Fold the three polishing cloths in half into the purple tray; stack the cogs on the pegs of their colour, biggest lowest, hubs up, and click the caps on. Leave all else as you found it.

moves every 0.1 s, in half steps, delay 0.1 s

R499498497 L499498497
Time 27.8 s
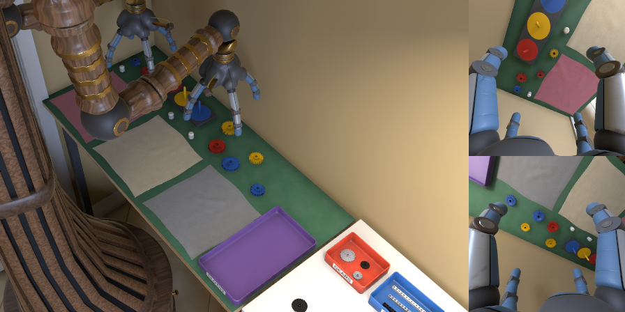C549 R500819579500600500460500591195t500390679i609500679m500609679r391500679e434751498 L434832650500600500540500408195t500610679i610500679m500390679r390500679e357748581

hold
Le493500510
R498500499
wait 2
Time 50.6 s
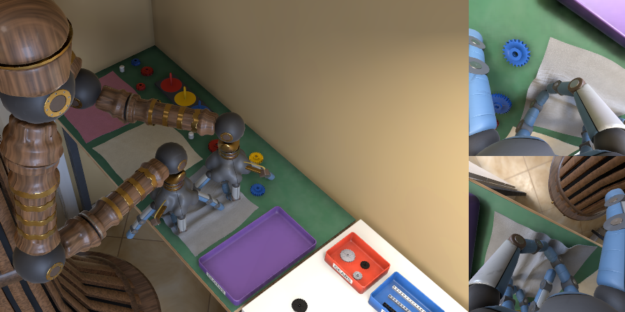C549 R468873513500600500463500593000t500490672i634500667m500505669r365500666e402794433 L505874542500600500537500407000t500510674i641500662m500495672r361500663e404792564

Ri514500489m500517510r487500490 Lt500509505i508500494m500484507r491500492
Lt500510505r490500492
Rr490500491 Lt500509505r494500496
Lt500508504m501493504r497500498
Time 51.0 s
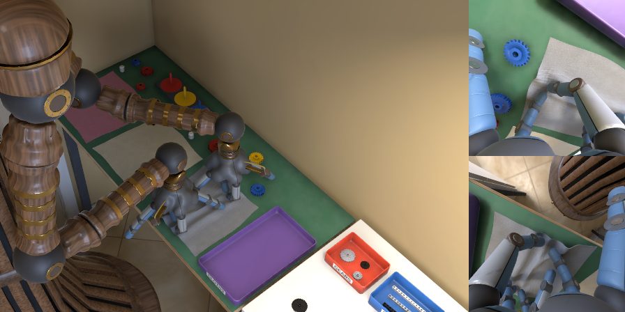C549 R468873513500600500463500593017t500481678i639500663m500518677r361500663e402794433 L505873542500600500537500407007t500514676i642500661m499487676r359500661e404792564

Rt500498501r498500498 Lt500509504m501493504
Rr497500497 Lt500509504m501492504
Rt500497501m500502501r497500497 Lt500509504
Rr495500496 Lt500510504m501491504r498500498
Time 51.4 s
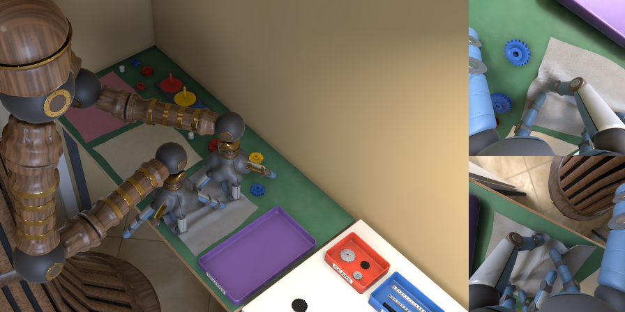C549 R468873513500600500463500593022t500479678i646500658m500521678r359500662e402794433 L505873542500600500537500407014t500517677i646500658m500484677r356500659e404791564

Rm500503501r497500497 Lm501491504
Lt500510504m501490504
Rt500498501r495500496 Lt500510505m501490505
Rr497500497 Lm501489505
Rm501503501 Lt500510505m501489505
Rr495500496 Lt500511505
Rt500502501m500498501r495500495 Lt500503503m500497503r498500498
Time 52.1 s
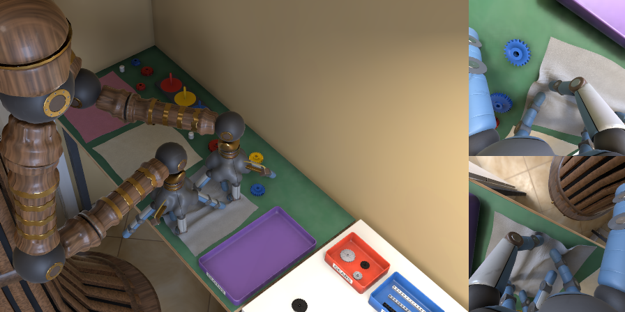C549 R468873513500600500463500593024t500478679i646500658m500522679r360500663e402794433 L505873542500600500537500407016t500518678i646500658m500482678r356500659e404791564

R498502499t500504500m500496500 Lt500498502m500502502
R498504499t500505500m500495500 Lt500497501m500503501
R498508499t500506500m500494500 L498506499t500495500m500505500
R499506497t500505500m500499500 L496506498t500494500m501500500
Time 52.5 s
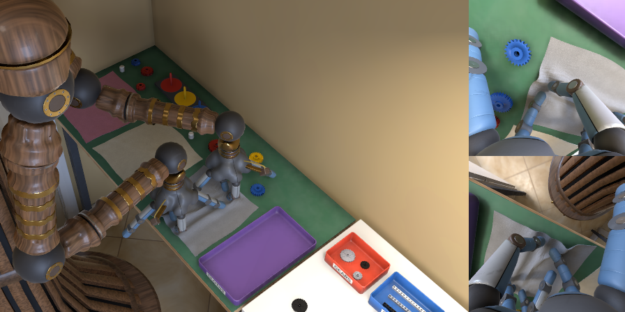C549 R468873514500600501462499593017t500483679i646500658m500519679r359500662e402794433 L505873542500600500537500407012t500515679i646500658m500484679r357500660e404791564

Rt500506500 L497504496t500494500
R500506496t500506497i499500501m500490496r495500496 Lt500494500
Rt500513492i493500505m500478488r498500499 Lt500494499
Rt500519486i492500506m500467479r503500502 Lt500493500
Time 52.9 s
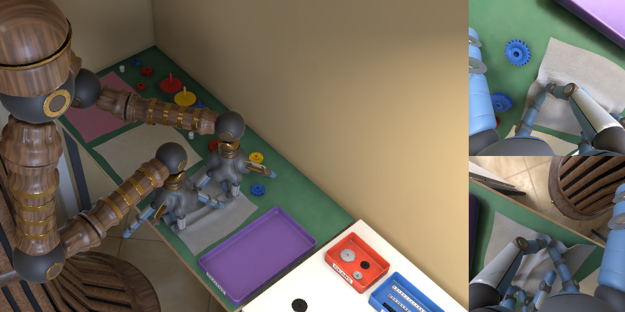C549 R468873514500600501463499593011t500488679i646500658m500519679r359500662e402794433 L505873542500600500537500407007t500510680i646500658m500483679r357500660e404791564

Rt500516489i492500506m500474482r508500506 Lt500493500m500502499
Ri492500506r508500506 Lt500491494i497500503m500515492r499500499
R498502499i492500505r508500506 Lt500484487i493500506m500527484r503500503
Ri492500505r508500505 Lt500480483m500531479r507500506
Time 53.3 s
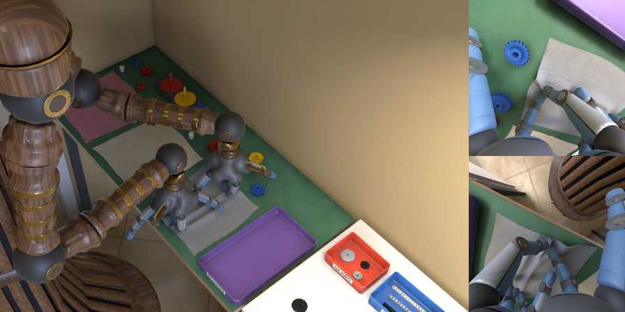C549 R468873513500600500463500593000t500492676i635500666m500510676r365500667e402794433 L505873542500600500537500407000t500501678i645500659m500487677r357500661e404792564

R497504501i492500505r508500505 L497502501t500482487i492500506m500528481r509500507
Ri493500504r508500505 Lt500482487i492500506r509500506
Ri493500504r508500504 L497502501i492500506r507500505
Ri493500504 L497504501i492500505r507500504
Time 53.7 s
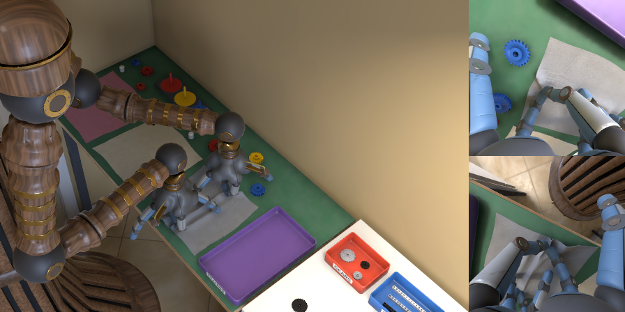C549 R468873513500600500463500593000t500492676i625500672m500510676r375500673e402794433 L505873542500600500537500407000t500501677i635500667m500489677r368500669e404791564

Ri494500503r504500502 Li492500505r508500505
Ri494500503r505500502 Li493500504
Ri495500503 Li493500504r506500503
Ri497500502 Li494500503
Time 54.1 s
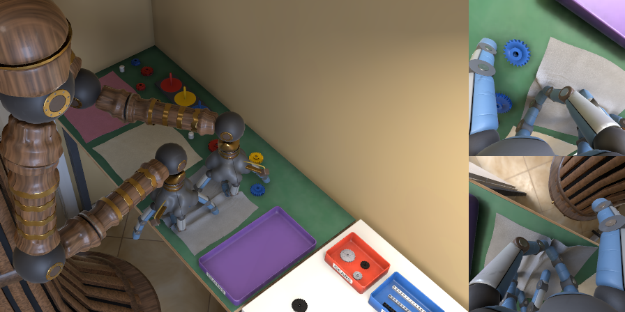C549 R468873513500600500463500593000t500492676i618500676m500510676r382500676e402794433 L505873542500600500537500407000t500501677i625500673m500489677r376500673e404791564

Li495500502r503500502
Li496500502r504500502
Li496500502
Li496500502r501500500
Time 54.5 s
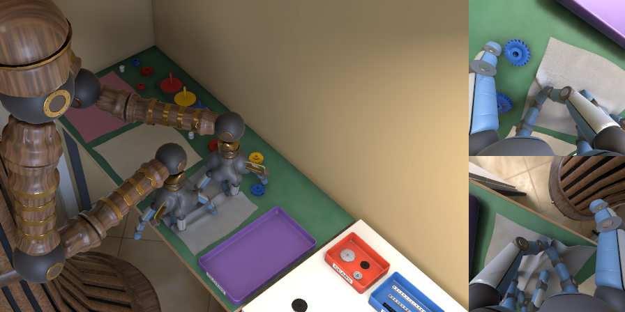C549 R468873513500600500463500593000t500492676i616500677m500510676r384500677e402794433 L505873542500600500537500407000t500501677i619500675m500489677r379500675e404792564

Li497500501r501500500
Lr502500500
Lr503500501
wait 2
L498498499
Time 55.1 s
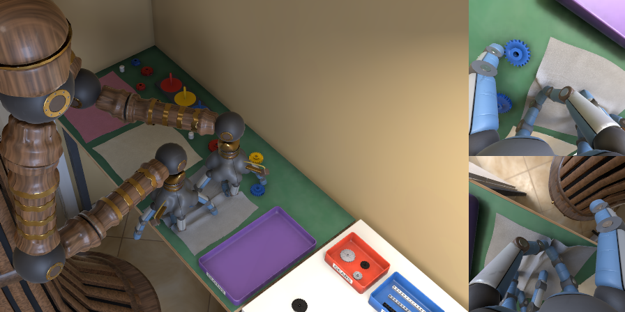C549 R468873513500600500463500593000t500492676i616500677m500510676r384500677e402794433 L505873542500600500537500407000t500501677i616500677m500489677r384500677e404792564

L498492499t500482487m500527481
L497488501t500497494i508500496m500513489r492500496
L497486501t500523502i517500491m500483501r480500489
Lt500541503i523500487m500462504r480500488
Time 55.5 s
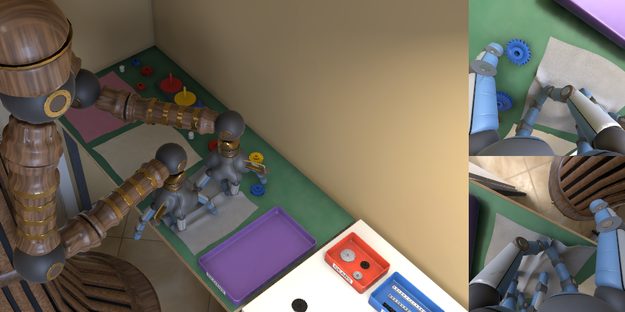C549 R468873513500600500463500593000t500492676i616500677m500510676r384500677e402794433 L505872542500600500537500407000t500504676i619500675m500490675r380500675e404792564

L497496501500498500500t500539503i520500487m500466504r484500489
L497500501500496500500t500520500i514500489m500474502r486500489
L497500501t500512499i508500493r490500493
L497500501500498500500r494500495
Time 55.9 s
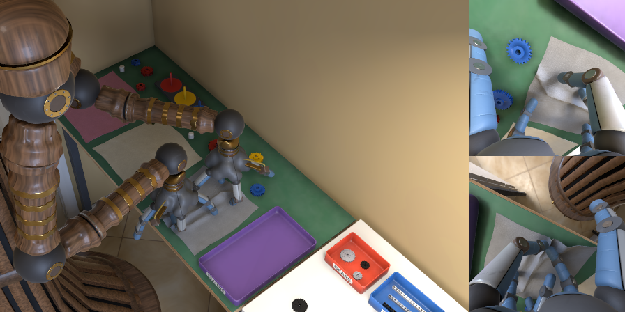C549 R468873513500600500463500593000t500492676i616500677m500510676r384500677e402794433 L505871542500600500539500408070t500544679i642500661m500454679r358500661e403792564

L496500503500496500500t500505500i505500496r498500498
Lr499500499
L497498501500498500500i503500497
L496498500500498500500
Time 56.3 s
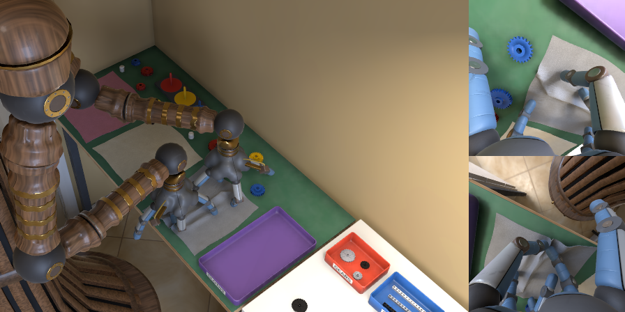C549 R468873513500600500463500593000t500492676i616500677m500510676r384500677e402794433 L505871542500600500541500409080t500550679i646500658m500450679r354500657e403792564

L495500502500498500500
L496500503500496500500
L497500501
L497500501500498500500
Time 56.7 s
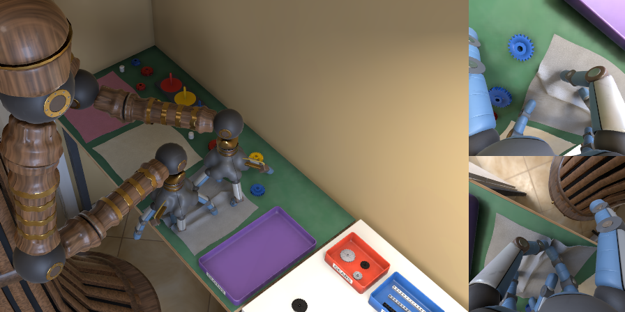C549 R468873513500600500463500593000t500492676i616500677m500510676r384500677e402794433 L504871543500600500543500410080t500550679i646500657m500450679r354500657e403792564

L497500501500498500500
L497500501500498500500
L496500500500496500500
L495500502
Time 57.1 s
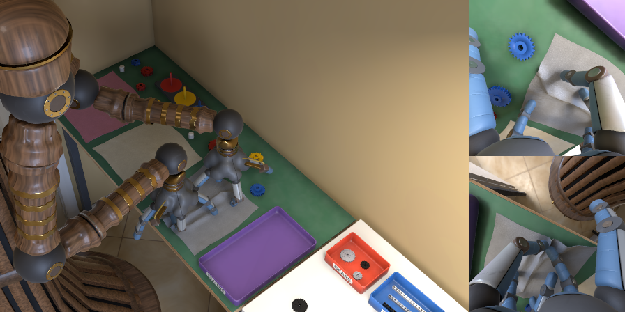C549 R468873513500600500463500593000t500492676i616500677m500510676r384500677e402794433 L504872543500600500544500410080t500550679i646500657m500450679r354500657e403792564

L496500503500498500500
L497500501500498500500
L497498501500496500500
L496500500
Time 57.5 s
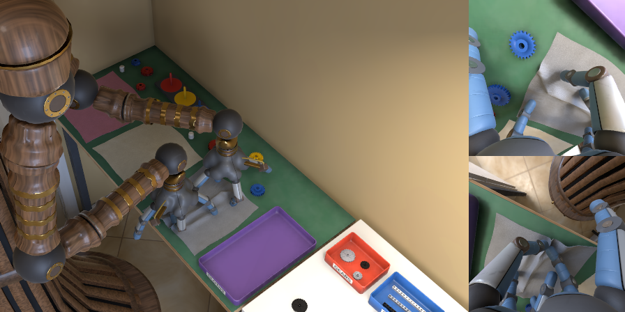C549 R468873513500600500463500593000t500492676i616500677m500510676r384500677e402794433 L503872543500600500546500411080t500550679i646500657m500450679r354500657e402792564

L496500500500498500500
hold
L496500503501498498500
hold
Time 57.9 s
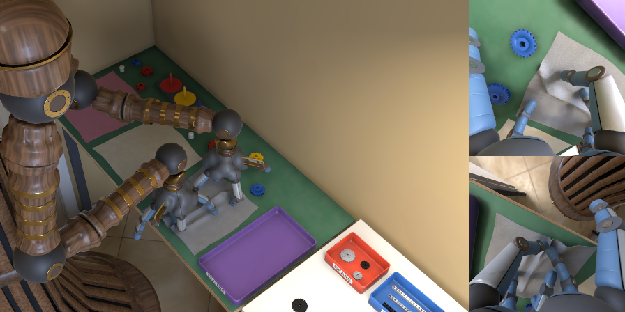C549 R468873513500600500463500593000t500492676i616500677m500510676r384500677e402794433 L503872543500600500548500412080t500550679i646500657m500450679r354500657e402792564

hold
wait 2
L498500499
L498502499
L498502499
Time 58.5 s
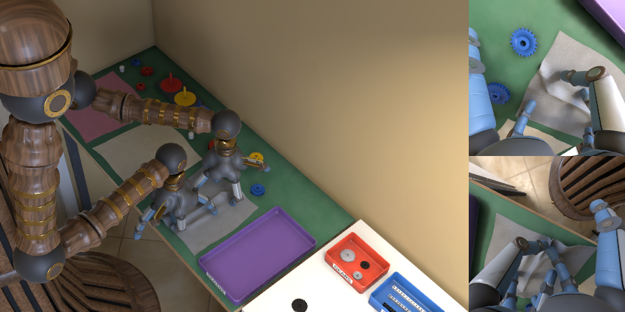C549 R468873513500600500463500593000t500492676i616500677m500510676r384500677e402794433 L503872543500600500548500413080t500550679i646500657m500450679r354500657e401792564

L499502502
L499502502
hold
L498502499
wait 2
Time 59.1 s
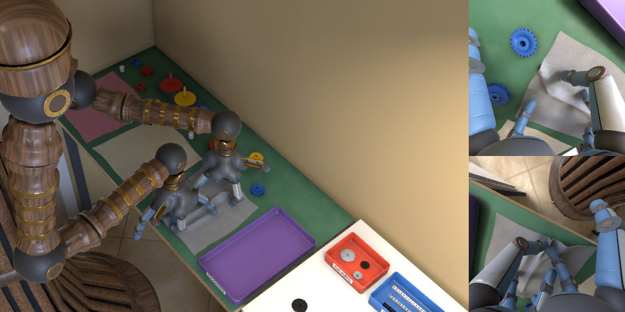C549 R468873513500600500463500593000t500492676i616500677m500510676r384500677e402794433 L503873543500600500548500413080t500549679i646500657m500450679r354500657e401792564

Lm501500500
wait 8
Lt500501501
Lm502500501
hold
hold
Lt500494500m501505500
Lm500506500
Lt500493500
Lt500493499m500502499
L498502499t500493499
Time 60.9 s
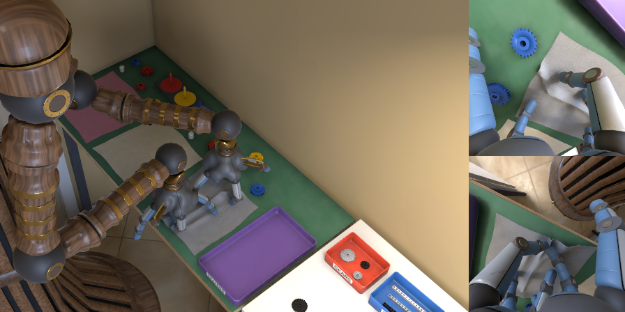C549 R468873513500600500463500593000t500492676i616500677m500510676r384500677e402794433 L503872543500600501549501413073t500545679i646500657m499452680r354500657e401792564

Lt500493499
L497502501t500495500
Lt500495500
L496504503t500497499i499500501m500504499r501500501
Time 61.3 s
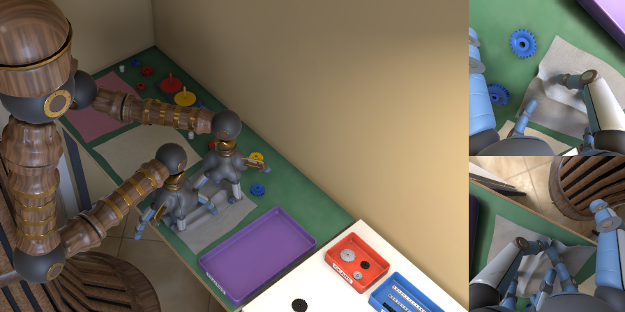C549 R468873513500600500463500593000t500492676i616500677m500510676r384500677e402794433 L503873543500600500548500412066t500538679i646500657m500453679r354500657e401792564

Lt500492497i495500505m500511497r505500505
Lt500488495i493500506m500517495r508500506
L497502501t500488495i492500506m500516495r508500506
Lt500491497i492500506m500512497r508500506
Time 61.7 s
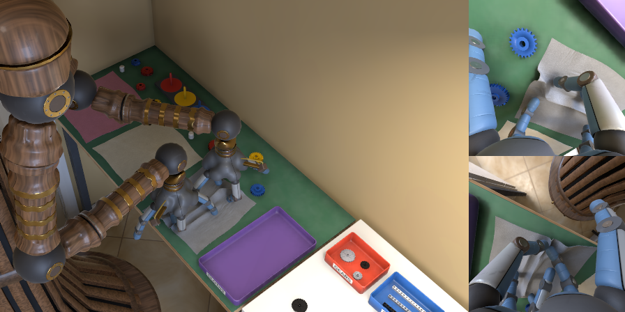C549 R468873513500600500463500593000t500492676i616500677m500510676r384500677e402794433 L503873543500600500548500412049t500532677i642500661m500463676r358500661e401792564

L498498499t500495499i492500506r508500506
R498498499 Lt500506505i509500493m500493506r491500493
Lt500505505m500494506
Lt500502503m500496504
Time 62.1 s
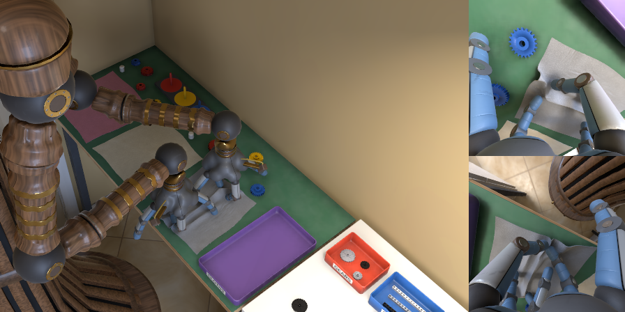C549 R468873513500600500463500593000t500491676i616500677m500510676r384500677e402794433 L503873543500600500548500413037t500526676i640500663m500469677r361500663e401792564

R497500501 Lt500499502m500502501
Lt500498501m500503501
Lt500497501m500504501
Lt500496500m500505500
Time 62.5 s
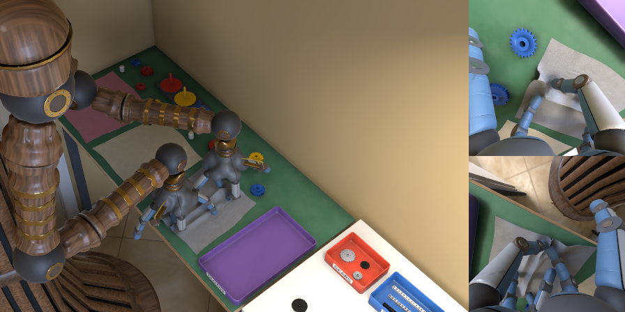C549 R468873513500600500463500593000t500491676i616500677m500510676r384500677e402794433 L503873543500600500548500412036t500525679i646500658m500469679r354500658e401792564

Lt500495500m500506499
Lt500495500m501507499
Lt500495500m501507499
Lt500501500m500505500
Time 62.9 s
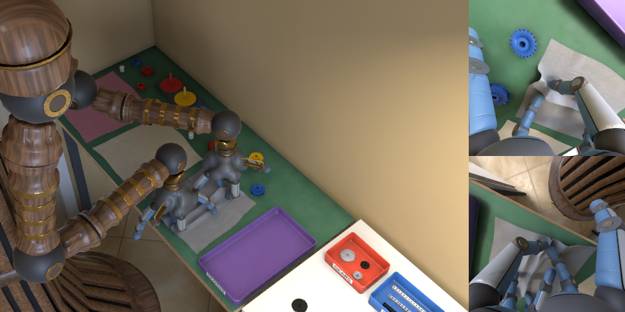C549 R468873513500600500463500593000t500491676i616500677m500510676r384500677e402794433 L503873543500600500548500412025t500520679i646500658m500475679r354500658e401792564

Lm500505500
Lm500505500
Lm500505500
Lm500506500
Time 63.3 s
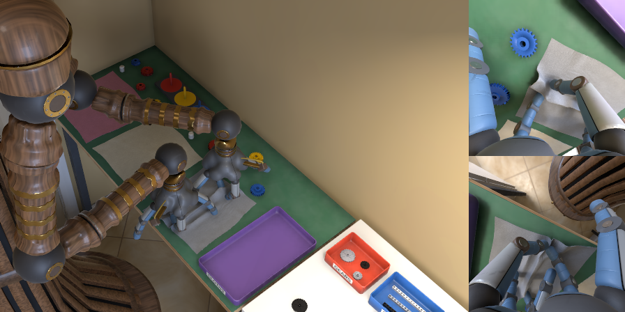C549 R468873513500600500463500593000t500491676i616500677m500510676r384500677e402794433 L503873543500600500548500413022t500522679i646500658m500480679r354500658e401792564

L498504499t500495498m500506497r501500501
Lt500490496i496500503m500513493r505500505
Lt500486494i492500507m500519489r507500506
Li492500506m500514492r508500507
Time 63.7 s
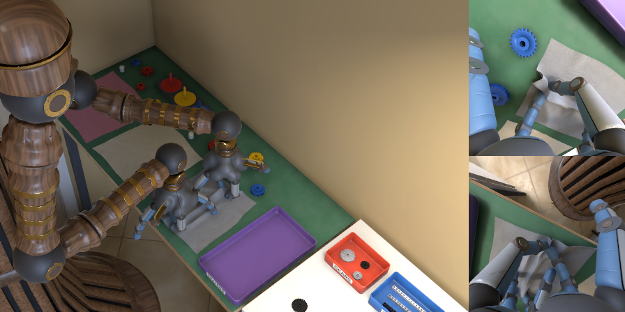C549 R468873513500600500463500593000t500491676i616500677m500510676r384500677e402794433 L503873543500600501548500412006t500515677i643500660m500489675r356500660e401792564

Li492500506r509500507
Li492500506r507500505
Li492500505r506500504
Li492500505r504500503
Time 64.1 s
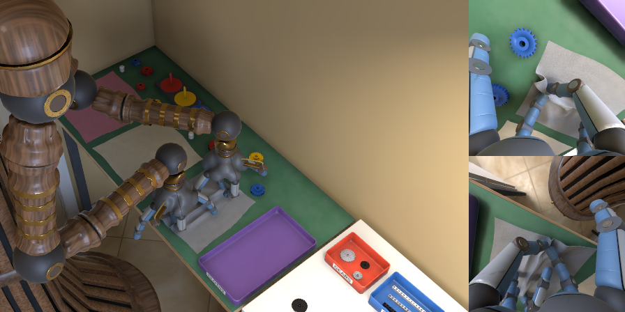C549 R468873513500600500463500593000t500491676i616500677m500510676r384500677e402794433 L503873543500600500548500413000t500512675i634500668m500493673r368500669e401792564

Lt500494497i492500505r505500503
R498498499 L498496499i492500505
R498496499 L497494501i492500504r502500501
R498492499 L497492501i495500502m500508496r503500501
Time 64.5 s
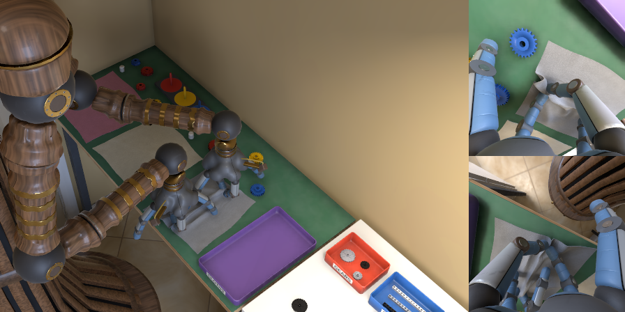C549 R468873513500600500463500593000t500491676i616500677m500510676r384500677e402794433 L503873543500600500548500413000t500511676i623500674m500493674r374500672e401792564

R497490501 L498490499i497500501r503500502
R497488501 L498488499i496500502r504500502
R500486500 L497486501m500509495r504500502
R500484500 L497482501t500493496r502500501
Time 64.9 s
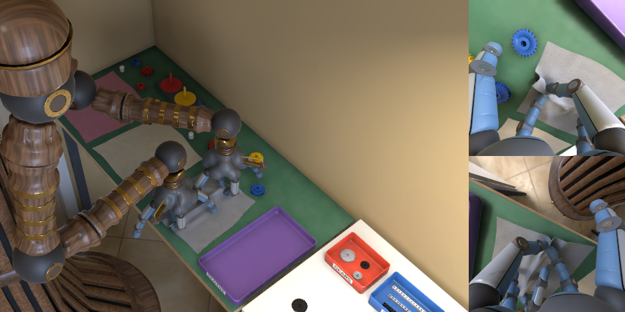C549 R468871513500600500463500593000t500491676i616500677m500510676r384500677e402794433 L503871543500600500548500413000t500512676i618500676m500493674r377500674e401792564

R497482501 L498480499r502500501
R497480501 L500480500r503500501
R498478499 L500478500r502500501
R498476499 L497476501r502500501
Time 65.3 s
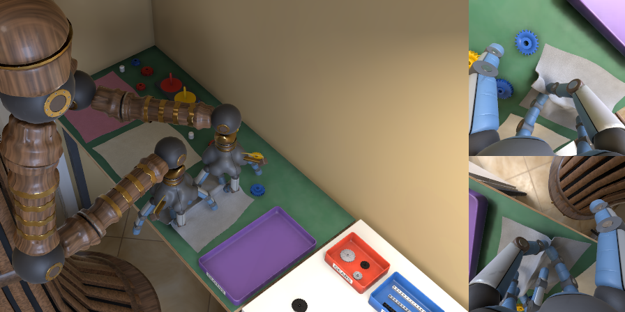C549 R468867513500600500463500593000t500491676i616500677m500510676r384500677e402794433 L503867543500600500548500413000t500512676i616500677m500493674r381500676e401793564

R497476501 L497474501r503500501
R497474501 L498474499r502500500
R499474502 L498476499r502500500
R498478499 L498478499r501500500
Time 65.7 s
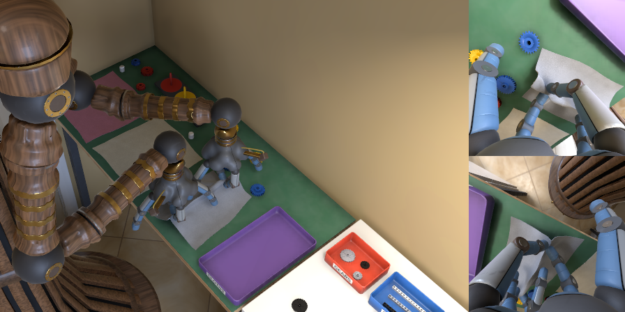C549 R468861513500600500463500593000t500491676i616500677m500510676r384500677e402794433 L503861543500600500548500413000t500512676i616500677m500493674r384500677e400793564

R498484499 L497482501
R498492499
L498496499
R497498501
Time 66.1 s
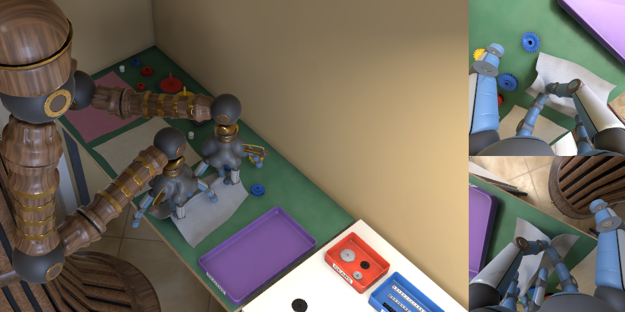C549 R468859513500600500463500593000t500491676i616500677m500510676r384500677e402794433 L503858543500600500548500413000t500512676i616500677m500493674r384500677e401793564

hold
hold
R500496500 L497498501
R500486500 L499488502
R498474499 L500474500
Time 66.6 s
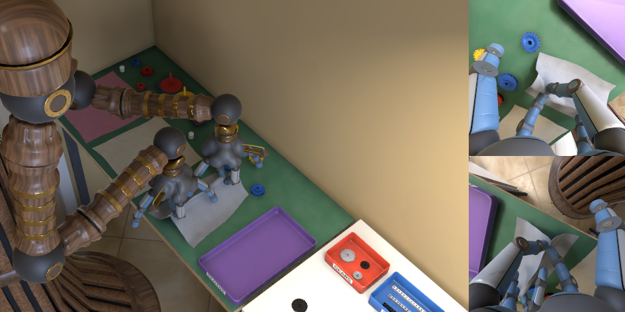C549 R468858513500600500463500593000t500491676i616500677m500510676r384500677e402794433 L503858543500600500548500413000t500512676i616500677m500493674r384500677e401793564

R498462499 L501462498
R501454498 L501454498
R504452497 L504450497
R504454495 L504452495
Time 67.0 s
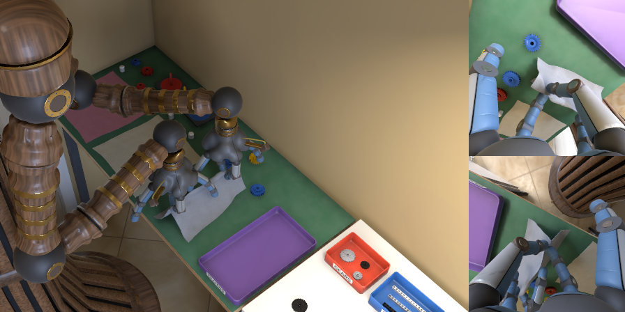C549 R469850513500600500463500593000t500491676i616500677m500510676r384500677e402794433 L503850543501600500548500413000t500512676i616500677m500493674r384500677e402792564

R508456493 L508456493
R512458488 L512458488
R517462484 L517464484
R519468478 L521468479
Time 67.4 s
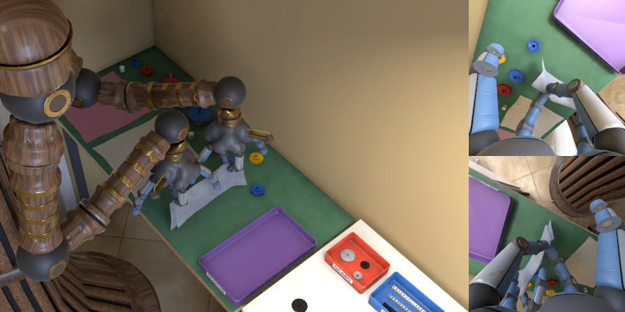C549 R471840511500600501463500593000t500491676i616500677m500510676r384500677e404794435 L506840541501600500548500413000t500512676i616500677m500493674r384500677e406791564

R523472475 L526470475
R525474472 L526472473
R528476469 L526476468
R527480471 L528480469
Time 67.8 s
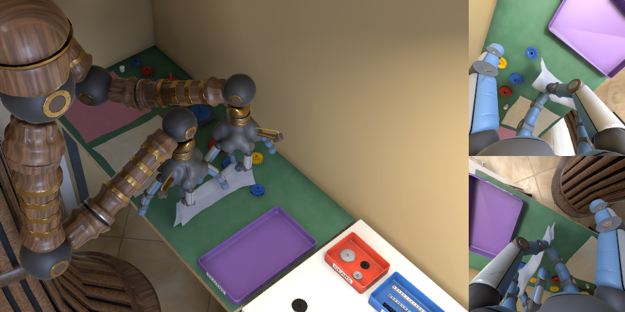C549 R476834506500600501462500593000t500491676i616500677m500510676r384500677e405795436 L511834536500600501548501413000t500512676i616500677m500493674r384500677e414788564

R518488480 L519488478
R510494489 L510494489498500499500
R505496494 L505494494
R504496495 L503494495
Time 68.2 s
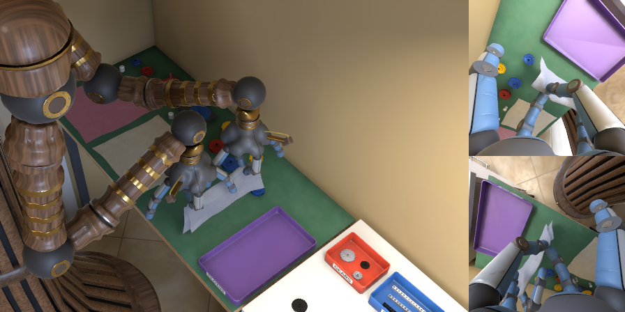C549 R481831501500600501462499593000t500491676i616500677m500510676r384500677e406795437 L516832531500600501548501413000t500512676i616500677m500493674r384500677e420785563

R503498493498500499500e509500495 L503496495
R503500490e518500482 L505498494
R503500490e526500473 L505496494
R503496493e532498471 L505496494
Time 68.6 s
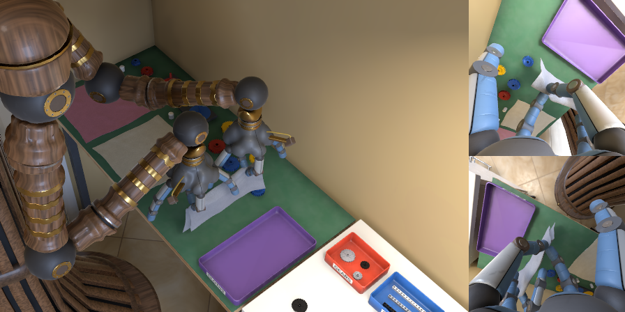C549 R482831499500600500463500593000t500491676i616500677m500510676r384500677e408795435 L518831529500600500548500412000t500512676i616500677m500493674r384500677e422784563

R507492495e535498473 L506496492
R518492486e534496476 L515494483
R528494474e528496478 L526494473
R532496466e519498483 L532496466
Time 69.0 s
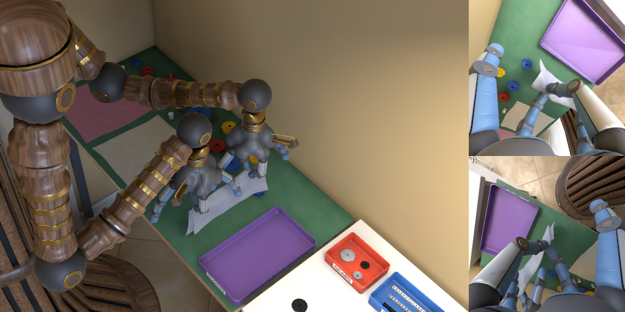C549 R485830497500600500463501593000t500491676i616500677m500510676r384500677e415794428 L520830527500600500548500413000t500512676i616500677m500493674r384500677e425783562

R532498465e513500491 L534496465
R532498465e508500497 L532496465
R532498465e506500501 L532496466
R532498466e508500502 L532496465
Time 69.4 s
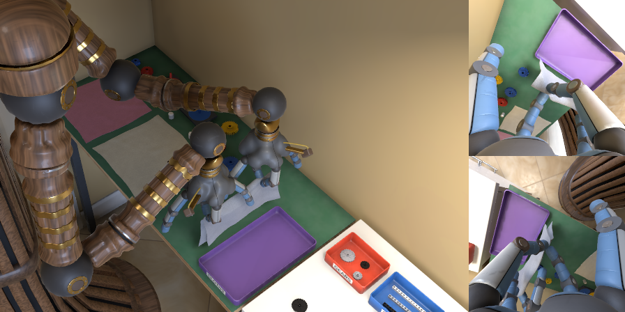C549 R493830489500600500463500593000t500491676i616500677m500510676r384500677e418794425 L529830519500600501548501413000t500512676i616500677m500493674r384500677e434777558

R532498466e510502503 L532496465
R532498465e509502504 L532498465
R533498463e508502506 L532498465
R533500465e510502507 L533498465
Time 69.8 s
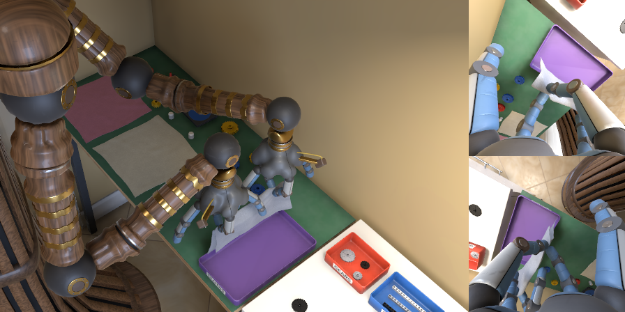C549 R500830482500600500462500593000t500491676i616500677m500510676r384500677e420794426 L535830512499600500548501413000t500512676i616500677m500493674r384500677e442771554

R532500465e509502509 L532498465
R531500464 L532500466
R530502465 L532500466
R529504467 L529502467
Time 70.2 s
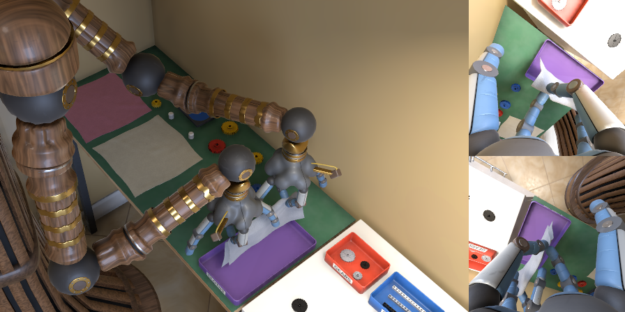C549 R509830472500600500462500593000t500491676i616500677m500510676r384500677e421794427 L544830502499600500548501413000t500512676i616500677m500493674r384500677e451762547

R525502470 L525500470
R518502477 L518500477
R511502485 L511500485
R503500493 L503500493
